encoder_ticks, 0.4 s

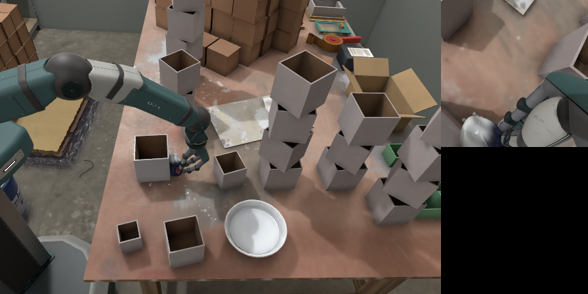R joints -48 71 60 49 10, 444 451 831, -48 -37 -79, 63 48 -61, 0, tips 12 36 124, 23 45 124, 5 49 126. Torso joints 711. Base. Camera 780 -154 1709, -23 63 -74, 91 42 8
1507,2853,2736,2608,2161,0,12,36,124,23,45,124,5,49,126,711,0,0,2048

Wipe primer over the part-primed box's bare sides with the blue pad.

1488,2899,2706,2589,2180,0,17,53,118,20,38,121,4,42,122,711,0,0,2048
